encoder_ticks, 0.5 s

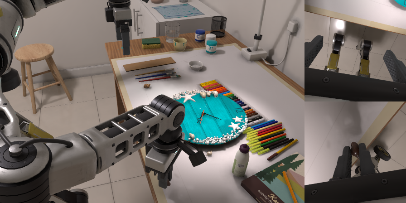R joints 75 70 -85 101 -97 82 -105, 421 -364 43, 0 0 -100, -69 -73 0, 15. L joints 100 21 -79 98 102 -103 79, 402 38 238, 0 0 -100, 0 -100 0, 110. Torso joints 321. Camera 281 -778 589, 21 79 -58, 96 -26 -1
2904,2843,1075,3198,943,2978,851,15,3190,2283,1146,3158,3206,879,2950,110,321

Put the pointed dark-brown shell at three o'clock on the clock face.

2938,2810,1076,3176,958,3011,860,10,3190,2283,1146,3158,3206,878,2950,110,320
